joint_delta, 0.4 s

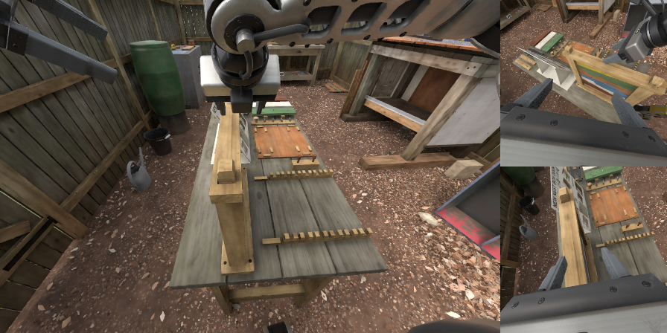R joints 123 26 -96 114 -103 89 94, 464 -66 377, 68 -9 -73, -13 -99 0, 65. L joints 79 38 -24 104 -89 98 -21, 460 142 484, 43 -66 -61, -90 -28 -33, 110. Torso joints 396. Base. Head -11 41. Camera 122 -16 517, 74 -15 -66, -20 -98 0

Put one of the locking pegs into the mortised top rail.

R496680463575464449402475 B500500500
